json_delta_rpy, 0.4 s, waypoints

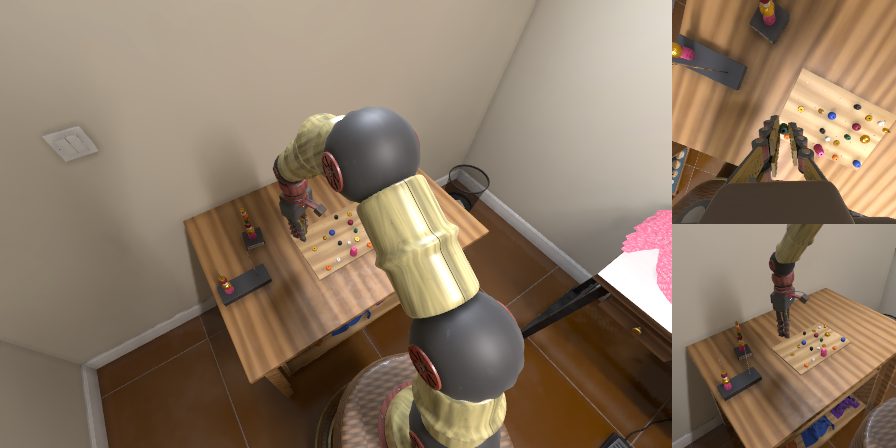R 598 187 182, 0 0 -100, 77 -64 0, 13. Base. Camera 50 181 977, 57 -11 -81, -18 -98 0

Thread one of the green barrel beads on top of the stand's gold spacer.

{"arm": {"position": {"x": -28.9, "y": 93.9, "z": 24.8}, "rotation": {"roll": 0.4, "pitch": 0.2, "yaw": -12.3}, "grip": 0.07}, "base": {"forward": 0.2, "left": -0.1, "turn_left": 0.0}}
